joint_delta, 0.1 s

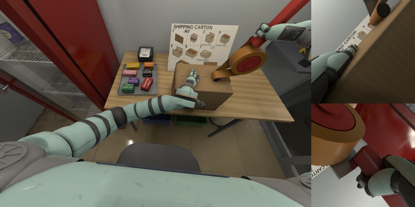R joints 27 60 12 112 98 -59 -79, 535 -336 401, 99 -7 -13, 6 100 -8, 0, tips 26 58 82, 17 38 90, 5 28 70. L joints 48 0 -56 96 12 -96 89, 469 -138 144, 45 -12 -89, -86 22 -46, 23, tips 40 -89 63, 23 -121 82, 4 -129 86. Torso joints 319. Base. Camera 88 4 573, 51 5 -86, 9 -100 -1

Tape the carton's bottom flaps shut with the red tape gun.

R518498466528447504542500t496511488i499488490m499502495 L497495509515512480490497t499500500i501501502m501503503 B500500500
